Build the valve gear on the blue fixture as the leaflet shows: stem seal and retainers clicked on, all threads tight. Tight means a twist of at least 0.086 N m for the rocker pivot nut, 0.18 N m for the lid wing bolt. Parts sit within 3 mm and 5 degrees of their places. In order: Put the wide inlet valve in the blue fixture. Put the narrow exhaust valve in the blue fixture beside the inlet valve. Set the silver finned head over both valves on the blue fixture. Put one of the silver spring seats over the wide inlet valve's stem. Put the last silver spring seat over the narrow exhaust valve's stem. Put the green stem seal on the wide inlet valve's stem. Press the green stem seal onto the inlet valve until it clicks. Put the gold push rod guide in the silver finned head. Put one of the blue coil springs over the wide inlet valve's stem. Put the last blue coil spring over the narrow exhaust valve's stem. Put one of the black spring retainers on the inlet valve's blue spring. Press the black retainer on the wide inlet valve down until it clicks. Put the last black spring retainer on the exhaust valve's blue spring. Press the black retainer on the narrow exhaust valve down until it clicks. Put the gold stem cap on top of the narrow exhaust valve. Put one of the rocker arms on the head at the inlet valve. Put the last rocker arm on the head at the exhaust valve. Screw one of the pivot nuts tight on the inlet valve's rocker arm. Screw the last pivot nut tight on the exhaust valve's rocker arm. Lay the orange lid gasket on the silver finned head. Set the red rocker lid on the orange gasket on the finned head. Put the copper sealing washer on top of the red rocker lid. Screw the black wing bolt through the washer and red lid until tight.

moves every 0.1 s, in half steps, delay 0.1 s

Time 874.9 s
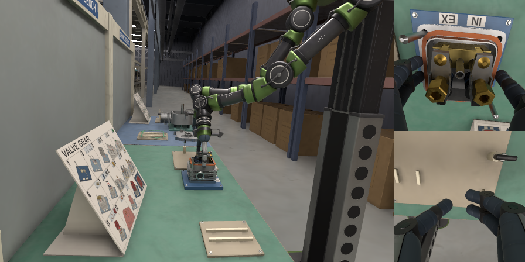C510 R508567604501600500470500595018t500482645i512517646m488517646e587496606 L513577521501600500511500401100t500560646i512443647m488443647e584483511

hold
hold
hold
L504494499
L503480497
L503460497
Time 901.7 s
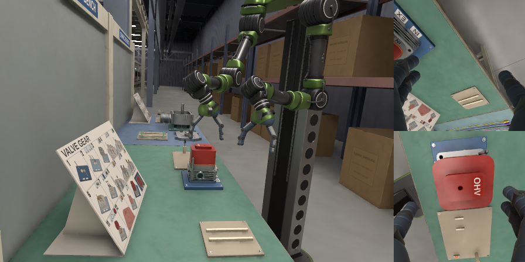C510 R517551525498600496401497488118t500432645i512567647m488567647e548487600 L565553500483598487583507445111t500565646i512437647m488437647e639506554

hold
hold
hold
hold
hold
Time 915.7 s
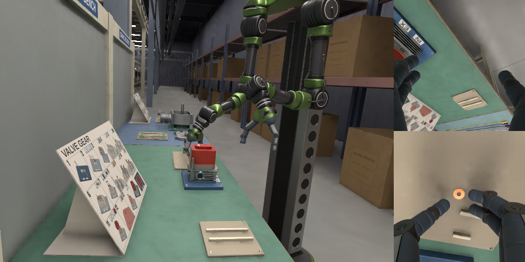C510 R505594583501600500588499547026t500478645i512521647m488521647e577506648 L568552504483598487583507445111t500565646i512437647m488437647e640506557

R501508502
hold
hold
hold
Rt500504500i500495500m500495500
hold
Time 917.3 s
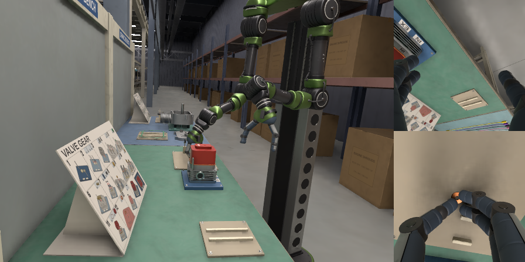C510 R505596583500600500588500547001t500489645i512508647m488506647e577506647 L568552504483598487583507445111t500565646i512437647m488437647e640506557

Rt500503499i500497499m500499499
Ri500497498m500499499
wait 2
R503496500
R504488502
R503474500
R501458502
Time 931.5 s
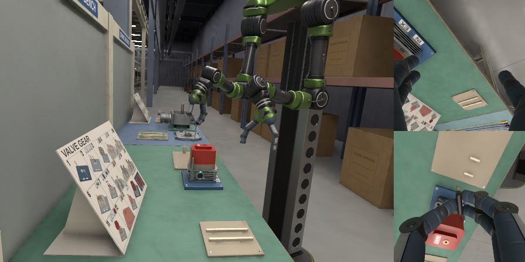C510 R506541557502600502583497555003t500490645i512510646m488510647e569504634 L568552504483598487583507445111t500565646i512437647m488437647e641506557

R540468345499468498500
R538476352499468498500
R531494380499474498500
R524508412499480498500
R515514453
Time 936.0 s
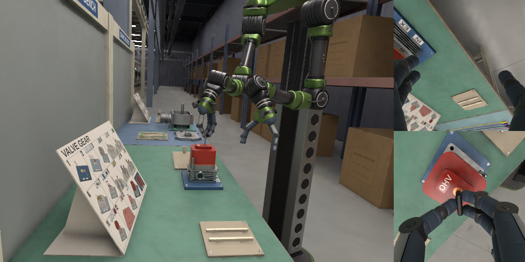C510 R515549521503600502565496576003t500490645i512510646m488510646e562495611 L568552504483598487583507445111t500565646i512437647m488437647e641506557

R503522503
R501510502501498502500
hold
R501502504
R501502504500500500500
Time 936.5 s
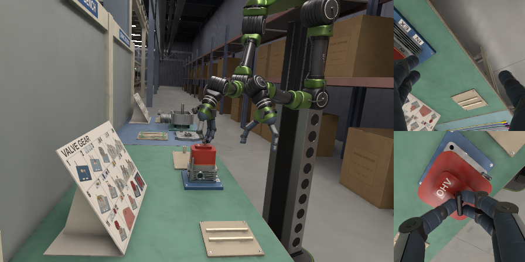C510 R515554520503600503565496576003t500490645i512510646m488510646e562495611 L568552504483598487583507445111t500565646i512437647m488437647e641506557

hold
R501502504498524501500
R501502504498564504500
R501502504498606507500
R500502503498634507500
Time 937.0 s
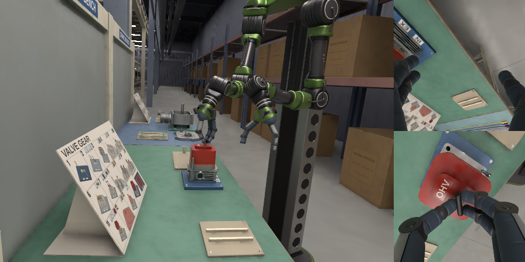C510 R515554520502600502578497563003t500489645i512509646m488510646e562495610 L568552504483598487583507445111t500565646i512437647m488437647e641506557

R500502503500646506500
R500502503500650503500
R498502501500652503500
R497502503501652502500
R498500504503636503500
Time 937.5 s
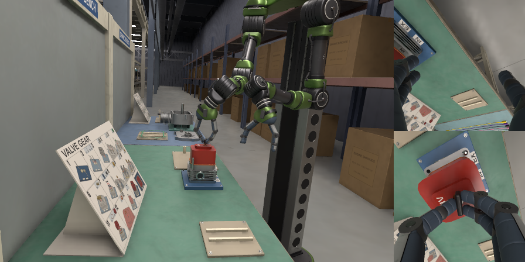C510 R515554520501600499594498467003t500490645i512509646m488510646e561487597 L568552504483598487583507445111t500565646i512437647m488437647e641506557

R498500504504592502500
hold
hold
hold
hold
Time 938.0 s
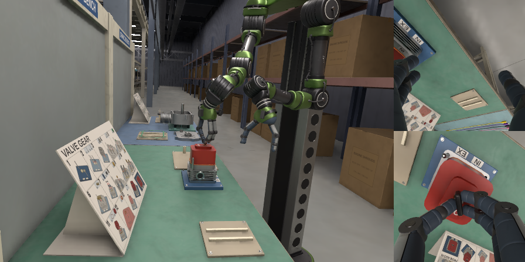C510 R515554520500600500567500425003t500489645i512509646m488510646e556475585 L568552504483598487583507445111t500565646i512437647m488437647e641506557

Rt500508497i500493497m500493497
Rt500503499i500497499m500497499
Rt500499500i500501500m500501500
Rt500498500i500502500m500502500
Rt500497500i500503500m500503500
Rt500496500i500504500m500504500
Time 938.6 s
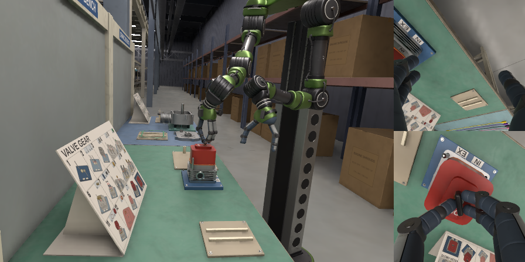C510 R515555520500600500566500425007t500488645i512511646m488512646e556474585 L568552504483598487583507445111t500565646i512437647m488437647e641506557

Rt500489500i500511500m500510500
Rt500487500i500514500m500513500
Rm500511500
Rt500494500
hold
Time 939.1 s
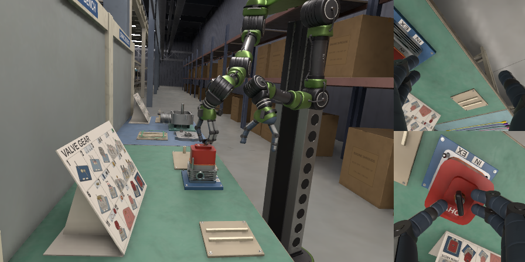C510 R515555520500600500566500425034t500474645i512525646m488525646e556474585 L568552504483598487583507445111t500565646i512437647m488437647e641506557

hold
hold
R515496505
R532492504
R547492502500490500500
R551494498500478500500
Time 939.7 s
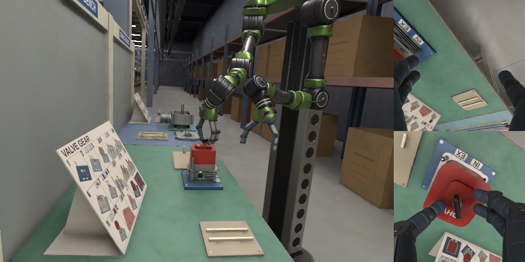C510 R518554521500600500566500425037t500472645i512527646m488527646e557476586 L568552504483598487583507445111t500565646i512437647m488437647e641506557

R543498494500472500500
R527498495500478500500
Rt500501500
hold
Rt500502500
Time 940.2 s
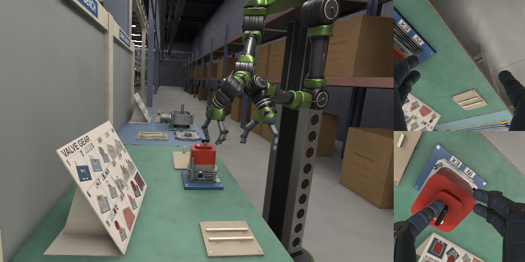C510 R524554519500600501576500435039t500470645i512527646m488527646e562480589 L568552504483598487583507445111t500565646i512437647m488437647e641506557

Rt500503500
hold
Rt500504500
hold
hold
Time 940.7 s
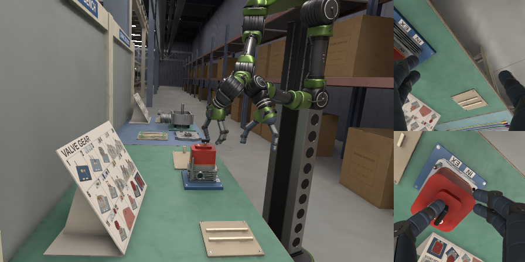C510 R524554519500600501576500435038t500471646i512527646m488527646e562480589 L568552504483598487583507445111t500565646i512437647m488437647e641506557

hold
hold
hold
L522490486500490500500
L545482466500480500500
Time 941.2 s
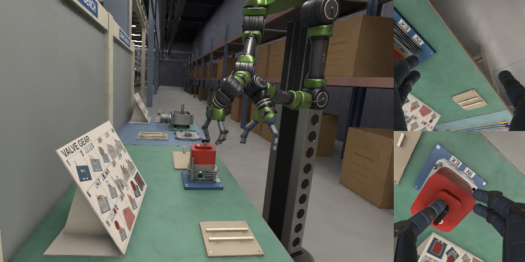C510 R524554519500600501576500435037t500472646i512527646m488527646e562480589 L568552504483598487583507445111t500565646i512437647m488437647e641506557

L579480439500464500500
L603484418500452500500
L618494407499444498500
L620502406499444498500
L602512422499452498500
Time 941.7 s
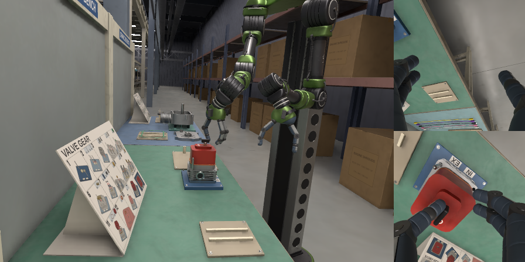C510 R524554519500600501576500435037t500472646i512527646m488527646e562480589 L585550490487598483595508471111t500565646i512437647m488437647e641506561

Rt500502499 L576516441499464498500
L545514466499478498500
hold
L507502496
hold
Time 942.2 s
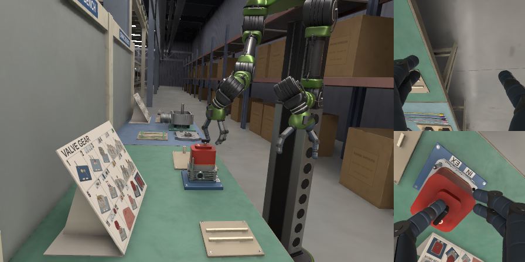C510 R524554519500600501576500435037t500472645i512527646m488527646e562480589 L598552480491598481599508491111t500565646i512437647m488437647e637506561

hold
hold
hold
L501498504
L500498506
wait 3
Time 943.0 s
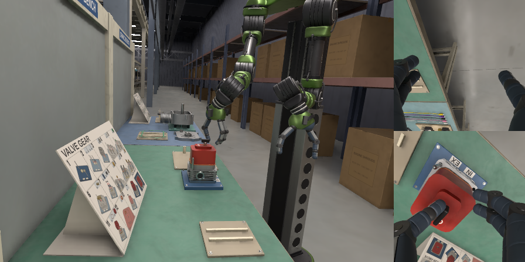C510 R524554519500600501576500435037t500472645i512527646m488527646e562480589 L598552480491598481599507491111t500565646i512437647m488437647e637506561

R509498492497486500500t500501500
R514500483497472500500
R512500474497458500500
R502500472498454501500
R487498476498454501500
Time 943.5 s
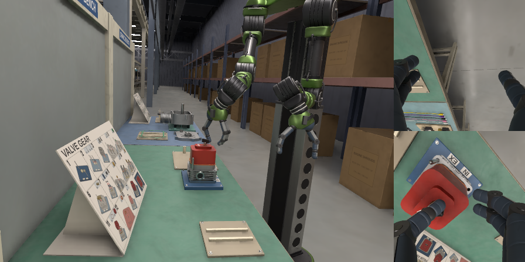C510 R526554517500600500585499447038t500472645i512527646m488527646e563481589 L598552480491598481599507491111t500565646i512437647m488437647e637506561

R474498486498454501500
R463498503500454500500 L498498501
R460500519500454500500
R466500535500454500500t500497501
R477502547500454500500t500496501
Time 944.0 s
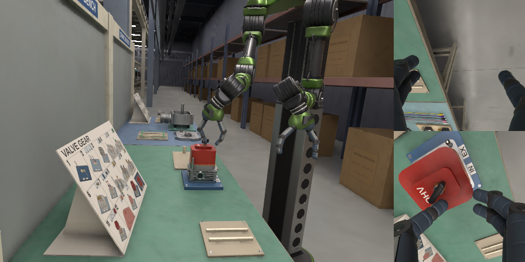C510 R520554515500600500597500478034t500475645i512527646m488527646e563483592 L598552480491598481599507491111t500565646i512437647m488437647e637506561

R492500555500454500500t500495501
R505500557500454500500
R519498552500454500500
R530500543500454500500t500499500
R538500528500454500500t500501500
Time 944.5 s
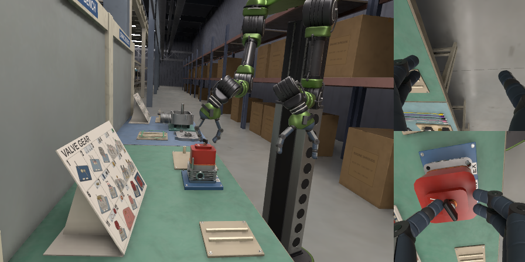C510 R519554524500600500599500511040t500469646i512527646m488527646e565493606 L598552480491598481599507491111t500565646i512437647m488437647e637506561

R540500513499454498500
R534500497499456498500t500504499
R525500483499456498500t500505499
R512498474498454501500t500505499
R498498467498454501500t500504499
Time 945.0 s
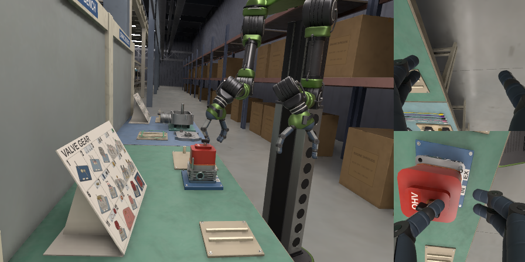C510 R525554526501600500591499541037t500472645i512527646m488527646e569498615 L598552480491598481599507491111t500565646i512437647m488437647e637506561

R479498470498454501500
R465498478499454498500t500498500
R455500494499454498500t500496501
R453500510499456498500
R457500527500468500500t500495501
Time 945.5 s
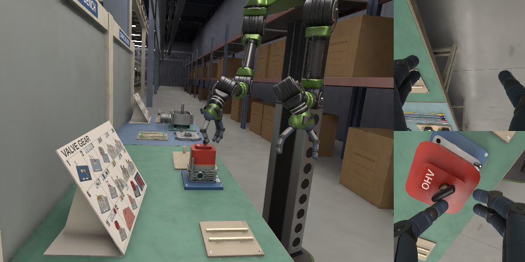C510 R521554520501600500573499569034t500475644i512527646m488527646e566497613 L598552480491598481599507491111t500565646i512437647m488437647e637506561

R466498537t500496501
R483498544t500497501
R497500545
R514500541
R527500534t500502500
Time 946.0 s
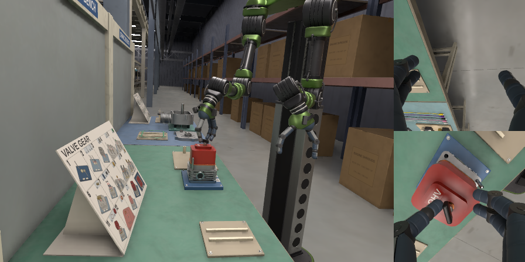C510 R516554527500600500565500576041t500468646i512527646m488527646e565499618 L598552480491598481599507491111t500565646i512437647m488437647e637506561

R538500520t500503500
R542500508t500504499
R533498501t500505499
Rt500505499
Rt500504499
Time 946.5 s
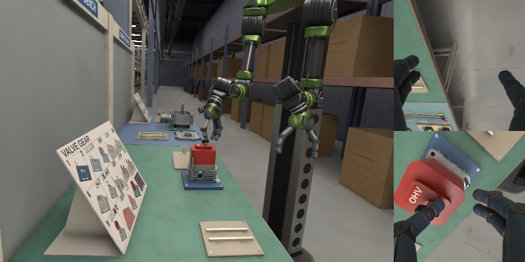C510 R522554531500600500565500576038t500471646i512527646m488527646e568501623 L598552480491598481599507491111t500565646i512437647m488437647e637506561

hold
Rt500501500
hold
R506498498
R512500487t500499500
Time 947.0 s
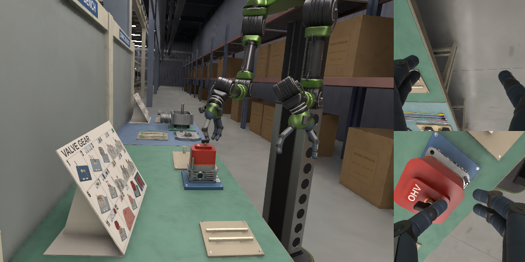C510 R522554530500600500565499576035t500474645i512527646m488527646e568501623 L598552480491598481599507491111t500565646i512437647m488437647e637506561

R516500476t500498500
R512500465
R501500462t500497501
R487500464
R472500471t500496501
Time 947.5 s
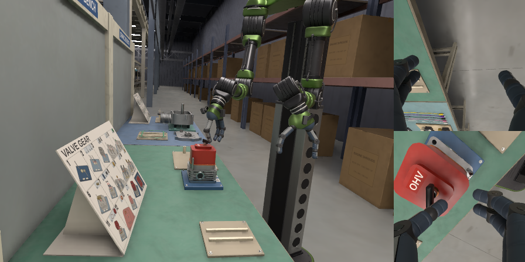C510 R524554525501600500565499576035t500475645i512527646m488527646e568500619 L598552480491598481599507491111t500565646i512437647m488437647e637506561

R463500485t500495501
R459500501
R460498519t500496501
R470498532
R483498541
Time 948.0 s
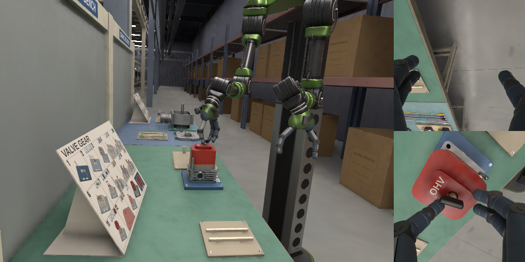C510 R517554522501600500565499576040t500470646i512527646m488527646e564497614 L598552480491598481599507491111t500565646i512437647m488437647e637506561

R498498544
R516498539t500502499
R529500533t500503499
R537500521t500504499
R542500508t500505499
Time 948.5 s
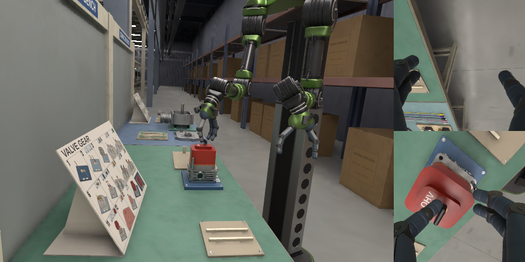C510 R518554530500600500565500576042t500468646i512527646m488527646e566500621 L598552480491598481599507491111t500565646i512437647m488437647e637506561

R540498491t500506499
R536498477t500506499
R522498465
R508500458
R490500458t500499500
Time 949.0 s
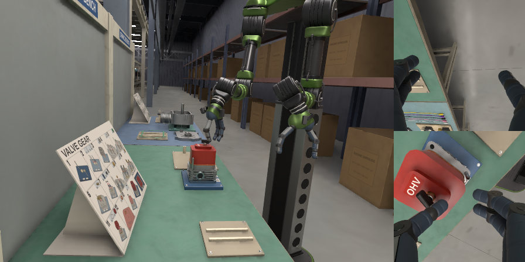C510 R524554527500600500565499576034t500476645i512527646m488527646e568500621 L598552480491598481599507491111t500565646i512437647m488437647e637506561

R475500466t500497500
R464500481t500495501
R460498497t500494501
R461498513
R468498528t500495501
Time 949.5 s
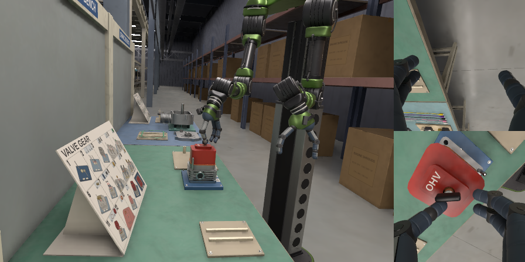C510 R519555521501600501565499576036t500473645i512527646m488527646e565497614 L598552480491598481599507491111t500565646i512437647m488437647e637506561

R480498538t500497501
R490498540
R495498528
R497500505t500502500
R500500473t500504499
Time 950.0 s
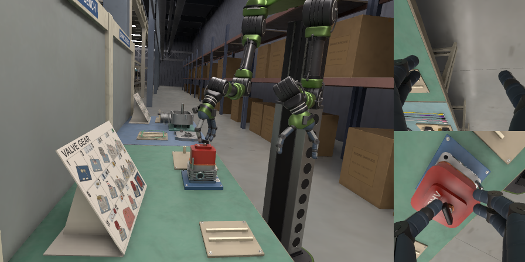C510 R515555527500600500565500576042t500468646i512527646m488527646e565499618 L598552480491598481599507491111t500565646i512437647m488437647e637506561

R503498455
R504498459t500504499
Rt500501500
hold
hold
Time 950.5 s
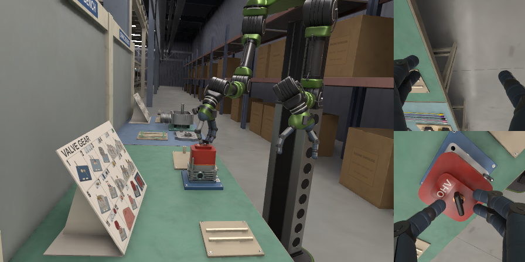C510 R515555520501600501565499576037t500472645i512527646m488527646e563496612 L598552480491598481599507491111t500565646i512437647m488437647e637506561

hold
hold
Rt500502500i500499500m500499500
Rt500505500i500496500m500495500
hold
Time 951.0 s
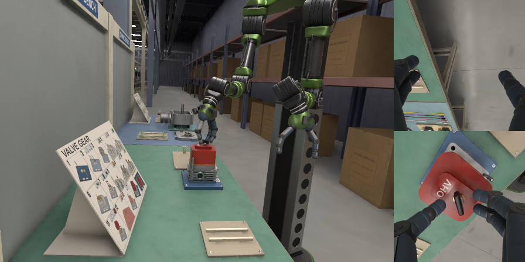C510 R515555521500600500565499576036t500473645i512526646m488526646e563496612 L598552480491598481599507491111t500565646i512437647m488437647e637506561

Rt500505500i500496500m500495500
Rt500505500i500496500m500495500
Rt500505500i500496500m500496500
Rt500505500i500496500m500495500
Rt500505500i500496500m500495500
